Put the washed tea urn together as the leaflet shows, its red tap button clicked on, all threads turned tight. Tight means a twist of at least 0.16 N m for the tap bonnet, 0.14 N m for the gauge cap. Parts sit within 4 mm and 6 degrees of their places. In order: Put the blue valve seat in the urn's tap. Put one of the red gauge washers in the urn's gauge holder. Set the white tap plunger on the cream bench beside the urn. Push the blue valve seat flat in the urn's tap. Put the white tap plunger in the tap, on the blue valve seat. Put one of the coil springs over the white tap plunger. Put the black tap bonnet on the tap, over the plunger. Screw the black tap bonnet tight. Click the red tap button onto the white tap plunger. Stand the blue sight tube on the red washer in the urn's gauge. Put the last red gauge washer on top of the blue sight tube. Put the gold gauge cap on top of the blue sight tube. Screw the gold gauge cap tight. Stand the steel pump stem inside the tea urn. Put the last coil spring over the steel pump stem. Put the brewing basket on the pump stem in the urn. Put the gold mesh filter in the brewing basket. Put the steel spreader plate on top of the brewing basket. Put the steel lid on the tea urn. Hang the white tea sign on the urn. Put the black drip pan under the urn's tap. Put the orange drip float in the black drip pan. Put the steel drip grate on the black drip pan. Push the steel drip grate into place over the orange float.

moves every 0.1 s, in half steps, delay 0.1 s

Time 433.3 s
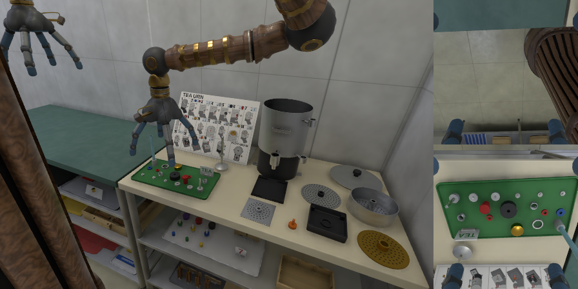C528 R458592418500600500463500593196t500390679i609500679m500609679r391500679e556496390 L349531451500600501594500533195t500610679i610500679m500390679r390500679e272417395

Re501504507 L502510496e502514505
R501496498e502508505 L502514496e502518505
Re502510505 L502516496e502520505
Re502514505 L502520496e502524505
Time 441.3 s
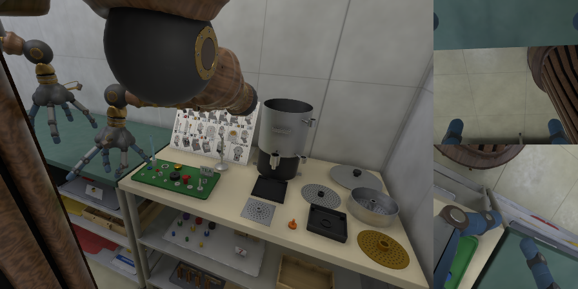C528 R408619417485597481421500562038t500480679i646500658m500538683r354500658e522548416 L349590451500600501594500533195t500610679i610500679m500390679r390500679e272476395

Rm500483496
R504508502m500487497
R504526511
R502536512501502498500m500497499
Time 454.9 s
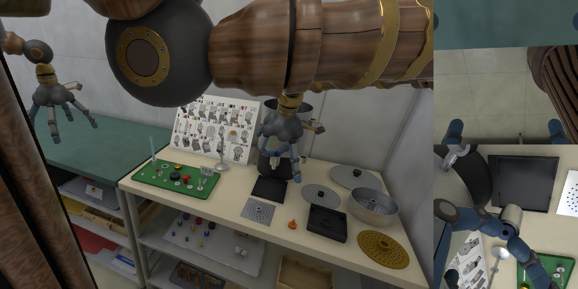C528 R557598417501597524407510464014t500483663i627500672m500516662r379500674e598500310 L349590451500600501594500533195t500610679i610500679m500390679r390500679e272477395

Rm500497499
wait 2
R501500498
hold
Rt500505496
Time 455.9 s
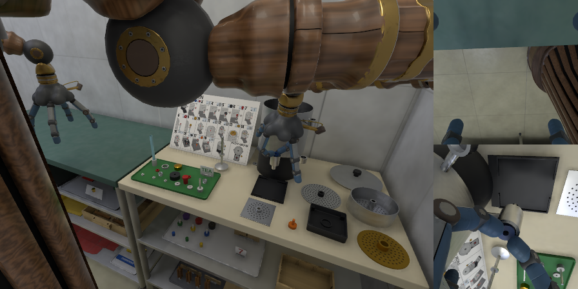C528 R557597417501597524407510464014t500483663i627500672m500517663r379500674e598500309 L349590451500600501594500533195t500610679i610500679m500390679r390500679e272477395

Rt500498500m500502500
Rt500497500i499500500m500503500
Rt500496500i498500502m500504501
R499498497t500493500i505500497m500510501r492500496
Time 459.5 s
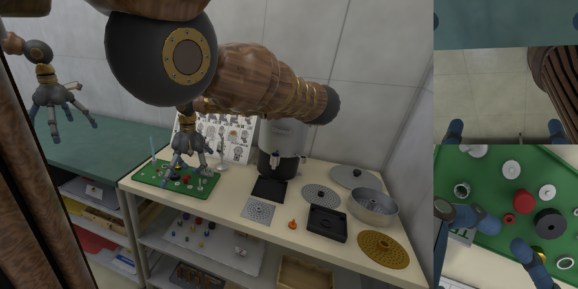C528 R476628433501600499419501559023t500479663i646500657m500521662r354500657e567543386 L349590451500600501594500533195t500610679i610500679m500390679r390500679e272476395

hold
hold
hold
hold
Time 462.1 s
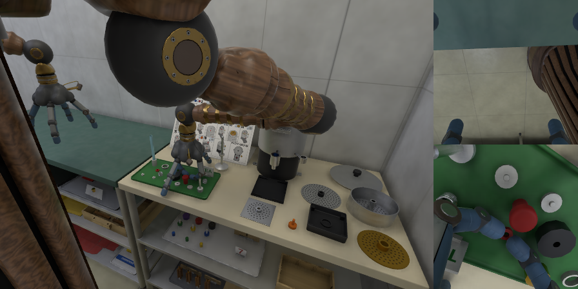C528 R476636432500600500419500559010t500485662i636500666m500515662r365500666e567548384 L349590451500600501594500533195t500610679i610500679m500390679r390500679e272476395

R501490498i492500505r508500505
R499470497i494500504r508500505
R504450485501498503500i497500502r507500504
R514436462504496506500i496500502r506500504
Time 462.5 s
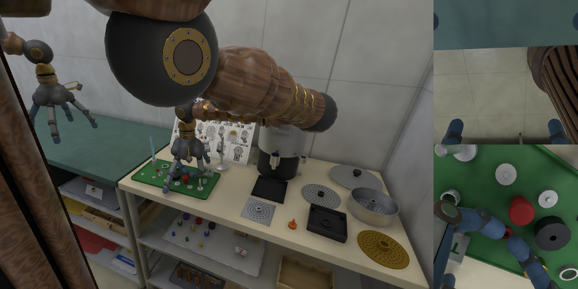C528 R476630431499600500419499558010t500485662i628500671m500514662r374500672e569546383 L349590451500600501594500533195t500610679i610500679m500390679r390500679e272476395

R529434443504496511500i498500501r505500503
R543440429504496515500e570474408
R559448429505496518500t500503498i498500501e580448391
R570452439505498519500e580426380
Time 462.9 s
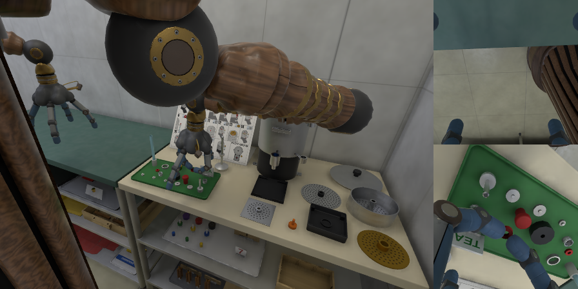C528 R485617418489599505418488555010t500485662i625500673m500514662r378500674e584538364 L349590451500600501594500533195t500610679i610500679m500390679r390500679e272476395

R579456449505500519500e567438364
R585460458505500518500i497500501
R592460463507502514500
R596462465510504513500
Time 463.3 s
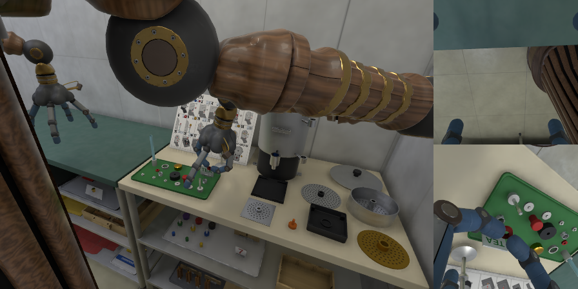C528 R503607409476597510420475555010t500485662i622500674m500514662r379500674e596527331 L349590451500600501594500533195t500610679i610500679m500390679r390500679e272476395

R596466465512506512500
R597468466515508511500e495476339
R599472467517508507500e483478347
R600476469520510504500e469488354
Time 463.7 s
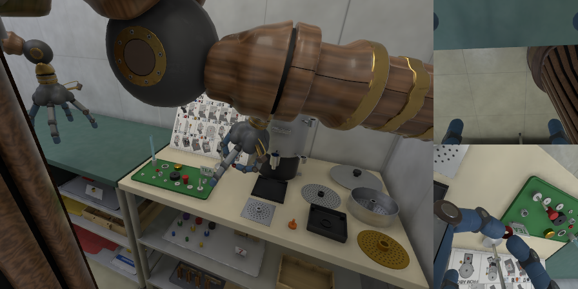C528 R525600402469592523426462555010t500485662i621500674m500514662r379500674e595522295 L349590451500600501594500533195t500610679i610500679m500390679r390500679e272477395

R600480471520512504500
R601484474521512502500
R604488481522512501500
R605492495520510498500
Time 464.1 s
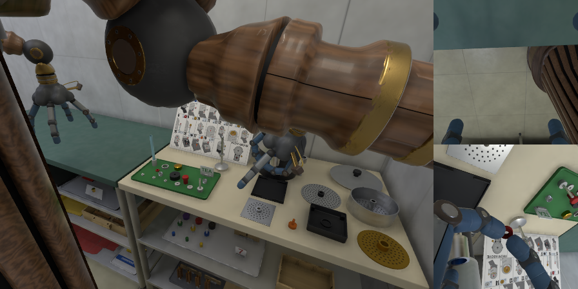C528 R547596397470587540431451554010t500485662i621500674m500514662r379500674e585523266 L349590451500600501594500533195t500610679i610500679m500390679r390500679e272477395

R602492507518506495500e474516458
R600490521517502490500e489508484
R597486533517500486500e499508502
R588482542515498480500e509504515
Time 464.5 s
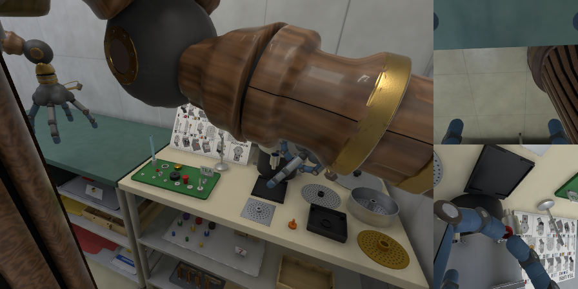C528 R570594402476582552429449548010t500485662i621500674m500514662r379500674e582526261 L349590451500600501594500533195t500610679i610500679m500390679r390500679e272477396

R579482549515496476500e514506528
R560494552512496477500e517508536
R538508549510496482500e516512538
R514522539e514516534
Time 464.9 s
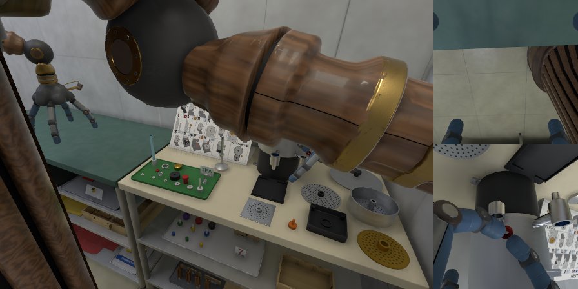C528 R585593413486580558420456541010t500485662i621500674m500514662r379500674e585528268 L349590451500600501594500533195t500610679i610500679m500390679r390500679e272477396

R499524528502500496500
R496514514
hold
R497498497
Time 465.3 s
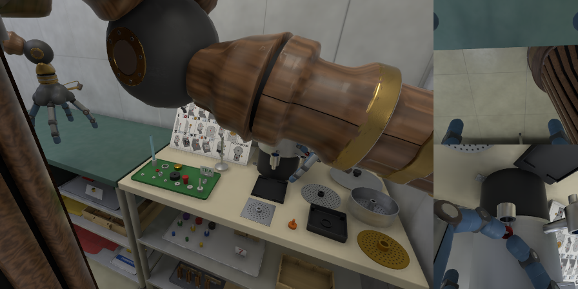C528 R585596417487580559420457541010t500485662i621500674m500514662r379500674e586530272 L349590451500600501594500533195t500610679i610500679m500390679r390500679e272477395

hold
hold
hold
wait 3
R497498497
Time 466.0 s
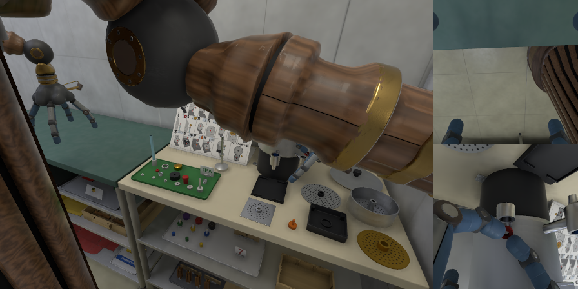C528 R585596417487580559420457541010t500485662i621500674m500514662r379500674e586530272 L349590451500600501594500533195t500610679i610500679m500390679r390500679e272477395

hold
hold
hold
R498506510
R497512518501502498500
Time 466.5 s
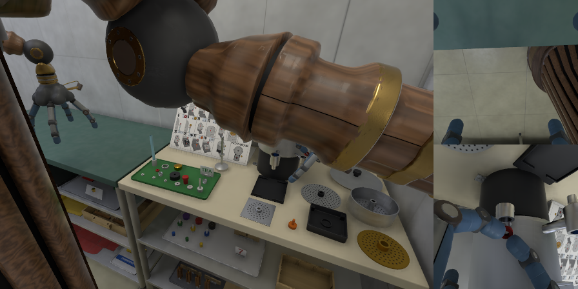C528 R585596417488580559420457541010t500485662i621500674m500514662r379500674e587530272 L349590451500600501594500533195t500610679i610500679m500390679r390500679e272477395

R496516514
R498514506m500497499
R498508499
hold
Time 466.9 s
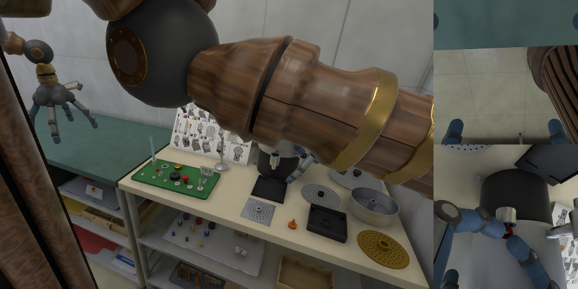C528 R585600420488580559420458542009t500486662i621500674m500515663r379500674e587532274 L349590451500600501594500533195t500610679i610500679m500390679r390500679e272477395

Rt500503498m500496497
hold
Rt500502499m500496498
Rt500501499m500499499
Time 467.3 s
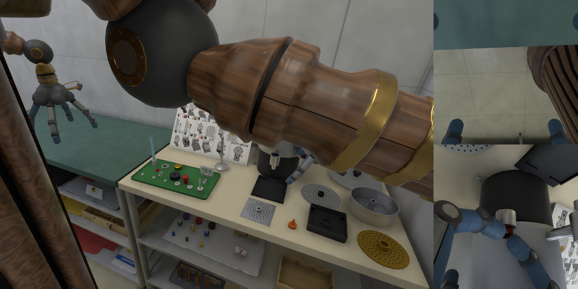C528 R585600420489580559420458542009t500486662i621500674m500515663r379500674e587533274 L349590451500600501594500533195t500610679i610500679m500390679r390500679e272477395

Rt500499500m500501500
Rt500498500m500502500
Rt500497500m500503500
Rt500493500i510500494m500507500r490500494
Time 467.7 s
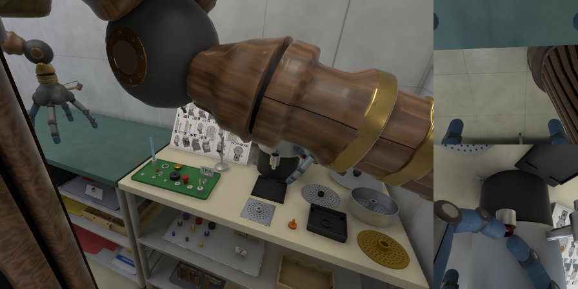C528 R585600420489580559420458542012t500485662i621500674m500516663r379500674e587533274 L349590451500600501594500533195t500610679i610500679m500390679r390500679e272477395

Ri517500489r484500490
Rt500496501i519500487m500504500r482500488
Ri515500490r486500490
Ri510500493r490500492
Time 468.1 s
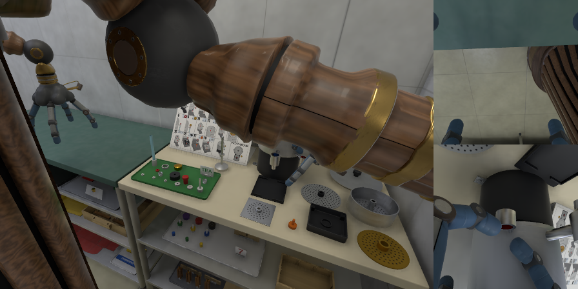C528 R585600420489580559420458542024t500479662i638500664m500522663r363500665e587533274 L349590451500600501594500533195t500610679i610500679m500390679r390500679e272477395

Ri505500496
Ri502500498r496500497
hold
R499496497i504500496r499500499
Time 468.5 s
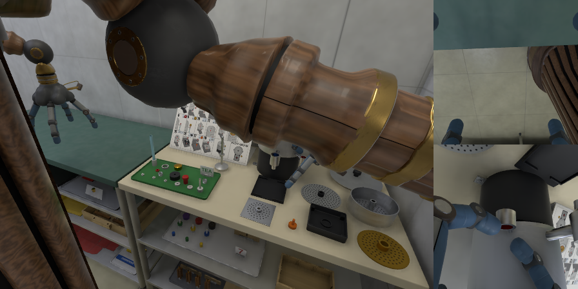C528 R585600420489580559420458542024t500479663i643500660m500522663r354500658e587533274 L349590451500600501594500533195t500610679i610500679m500390679r390500679e272477395

R502480486i504500496
R502464470499500502500
R492466464496504505500i504500496r497500497
R476478466489508510500i503500497e501470487
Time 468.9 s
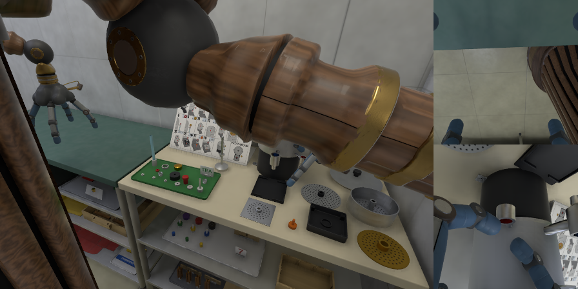C528 R585595416488580559420457543024t500479663i643500660m500522663r358500661e586529270 L349590451500600501594500533195t500610679i610500679m500390679r390500679e272477395

R452500471481516520500e508472506
R429518474474522524500e513478521
R410520477471526522500i503500497e519476532
R401512477469526517500r496500496
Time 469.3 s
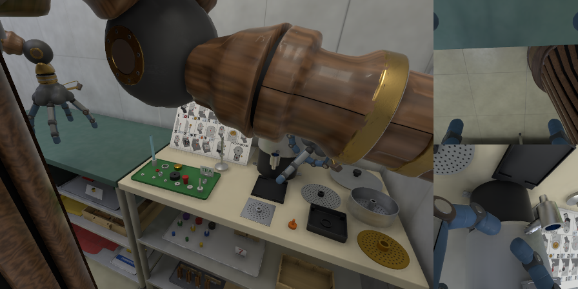C528 R572596409484586548434454560024t500479663i642500661m500522663r357500660e588523273 L349590451500600501594500533195t500610679i610500679m500390679r390500679e272477396

R395502481468522508500
R392498488470520500500i503500497
R392496499472516494500r497500497
R392494508475512493500i503500497e533472641
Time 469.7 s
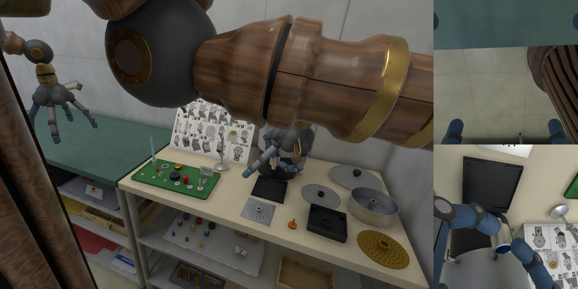C528 R549597405487595530449468580024t500479663i641500662m500522663r357500660e595518291 L349590451500600501594500533195t500610679i610500679m500390679r390500679e272476396

R396498514477508492500i503500497e523488654
R400504520480506491500i503500497r497500497e507538655
R399512522482506492500i503500497e493556658
R398520519483504493500i503500497e485538657
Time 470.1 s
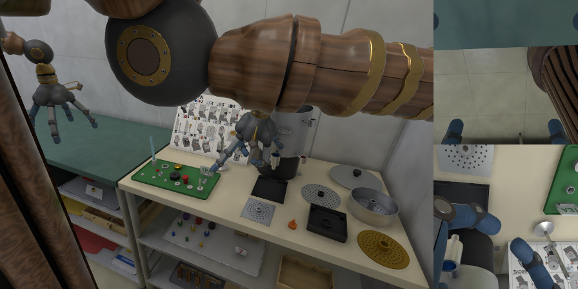C528 R526598409495599514453485587024t500479663i638500664m500522663r358500661e597522324 L349590451500600501594500533195t500610679i610500679m500390679r390500679e272476396

R399528513487506494500i504500496r497500497e474528646
R399532507490508498500e464536628
R402534501492510499500i506500495r497500497e458544613
R408536497492510499500r497500497e454544602
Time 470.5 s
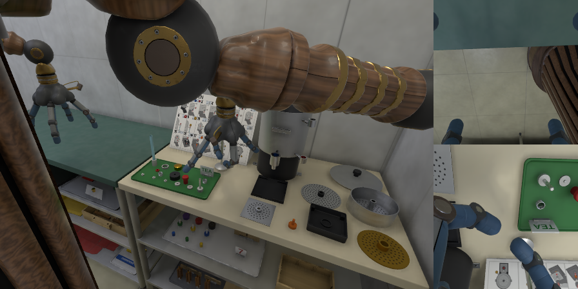C528 R504605411500600504457496590024t500479663i637500665m500522663r360500663e590530354 L349590451500600501594500533195t500610679i610500679m500390679r390500679e272476395

R425530496494510499500r497500497e462520584
R447522497497508501500i505500496r497500497e470508559
R473510497i505500496r497500497
R493502495499500502500i505500496
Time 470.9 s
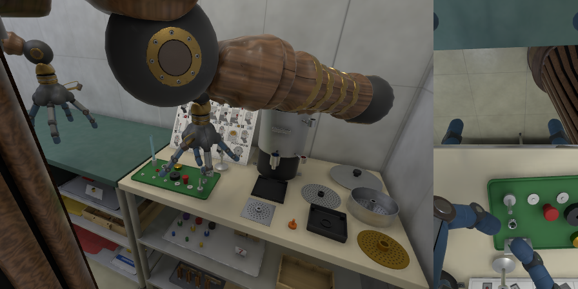C528 R489611411501600500464500593024t500479663i640500663m500522663r362500664e583534368 L349591451500600501594500533195t500610679i610500679m500390679r390500679e272476395

Ri505500496r495500496
hold
hold
Ri502500498r495500496
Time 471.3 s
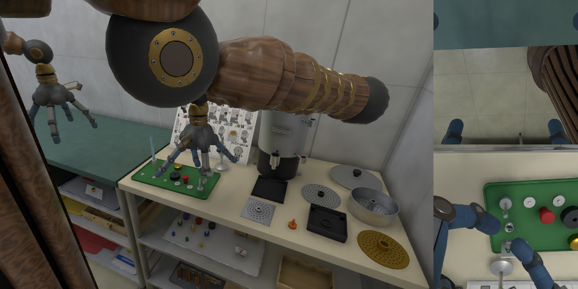C528 R489611411500600500464500593024t500479663i644500659m500522663r359500662e583534368 L349590451500600501594500533195t500610679i610500679m500390679r390500679e272476395

Rt500497502i501500499m500503502r498500498
Rt500480512i493500505m500520512r506500504
Rt500449520i481500513m500551520r519500512
Rt500432515i471500516m500575515r528500516
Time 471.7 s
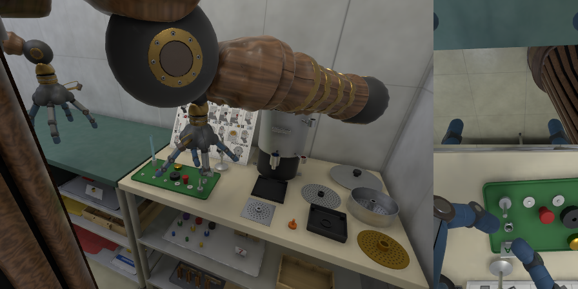C528 R489611411500600500464500593045t500468671i639500664m500532670r360500663e583534368 L349590451500600501594500533195t500610679i610500679m500390679r390500679e272476395

Rt500435504i475500512m500569504r526500514
Rt500458496m500544496r517500508
hold
Rt500493498
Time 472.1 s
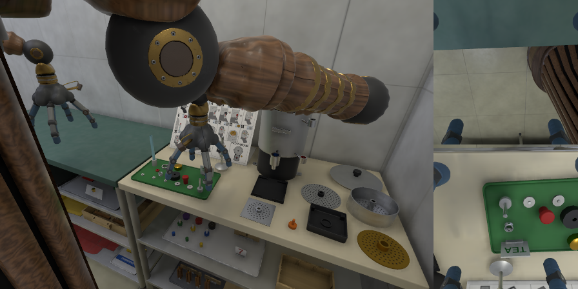C528 R489611411500600500464500593193t500394680i610500679m500606680r388500678e583534368 L349590451500600501594500533195t500610679i610500679m500390679r390500679e272476395

hold
hold
Rt500511502i491500501m500491501r509500501
Rt500537509i474500507m500474507r526500507
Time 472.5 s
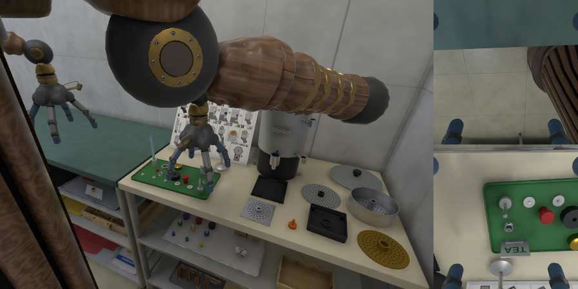C528 R489611411500600500464500593196t500392679i608500679m500608679r392500679e583534368 L349590451500600501594500533195t500610679i610500679m500390679r390500679e272476395

Rt500541508i474500506m500474506r526500506
Rt500542504i474500504m500474504r526500504
Rt500542498i473500502m500473502r527500502
Rt500541494i473500500m500473500r526500500
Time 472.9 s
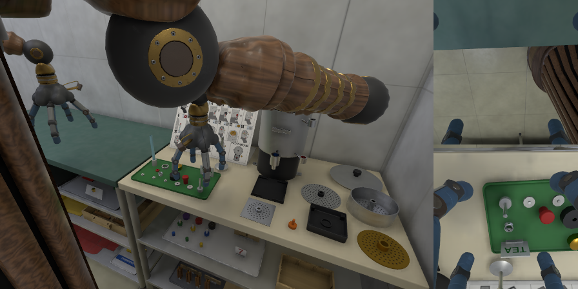C528 R489611411500600500464500593112t500444687i576500685m500576685r423500685e583534368 L349590451500600501594500533195t500610679i610500679m500390679r390500679e272476395

Rt500536492i476500499m500476499r523500500
Ri478500498m500478498r521500499
Rt500510497i480500498m500480498r519500499
Ri482500498m500482498r518500498
